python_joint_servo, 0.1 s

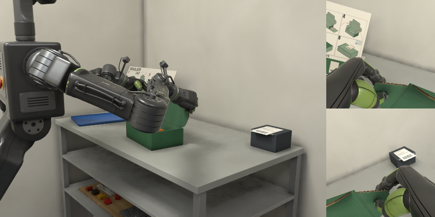R joints 57 51 -63 113 26 -56 117, 582 -145 173, 43 65 -63, 85 -53 2, 1, tips 15 37 123, 23 51 124, 6 55 125, -10 40 66, -21 39 59. L joints 50 47 -51 111 27 -59 108, 590 147 172, 42 -65 -63, -84 -54 -2, 2, tips 15 -35 124, 23 -50 125, 7 -54 126, -10 -40 65, -21 -39 59. Torso joints 433. Base. Camera -220 -1234 442, 53 83 -20, 84 -54 0
right.servo_j([1.003, 0.888, -1.092, 1.975, 0.457, -0.975, 2.049])
right.gripper.move(0.001)
right.move_thumb(0.015, 0.037, 0.123)
right.move_index(0.023, 0.051, 0.124)
right.move_middle(0.006, 0.055, 0.125)
right.move_ring(-0.010, 0.040, 0.066)
right.move_little(-0.021, 0.039, 0.059)
left.servo_j([0.870, 0.812, -0.895, 1.940, 0.474, -1.028, 1.892])
left.gripper.move(0.002)
left.move_thumb(0.015, -0.035, 0.124)
left.move_index(0.023, -0.050, 0.125)
left.move_middle(0.007, -0.054, 0.126)
left.move_ring(-0.010, -0.040, 0.065)
left.move_little(-0.021, -0.039, 0.059)
torso.move(0.433)
base.move(0.000, 0.000, 0.000)

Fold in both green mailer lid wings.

right.servo_j([0.981, 0.816, -1.089, 2.046, 0.308, -1.214, 2.209])
right.gripper.move(0.000)
right.move_thumb(0.019, 0.066, 0.109)
right.move_index(0.020, 0.039, 0.118)
right.move_middle(0.005, 0.039, 0.115)
right.move_ring(-0.010, 0.040, 0.063)
right.move_little(-0.020, 0.039, 0.057)
left.servo_j([0.847, 0.738, -0.897, 2.013, 0.298, -1.248, 2.054])
left.gripper.move(0.000)
left.move_thumb(0.019, -0.062, 0.112)
left.move_index(0.020, -0.037, 0.119)
left.move_middle(0.005, -0.037, 0.116)
left.move_ring(-0.010, -0.040, 0.063)
left.move_little(-0.021, -0.039, 0.056)
torso.move(0.432)
